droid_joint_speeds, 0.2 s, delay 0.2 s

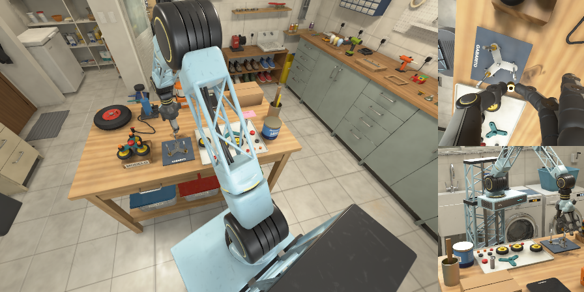R joints 3 35 1 98 0 48 4, 743 -28 1031, -1 0 -100, 99 -10 -1, 12, tips 0 -19 175, 30 108 170, 0 16 178, -30 94 177. Torso joints 563. Camera 5 161 1710, 54 -37 -76, -56 -83 0

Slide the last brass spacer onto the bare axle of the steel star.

[0.00, -0.01, 0.00, 0.01, 0.00, 0.00, 0.00, 1.00, 0.000, 0.000, 0.000, 0.000, 0.000, 0.000, 0.000, 0.000, 0.000, 0.000, 0.000, 0.000, 0.000]
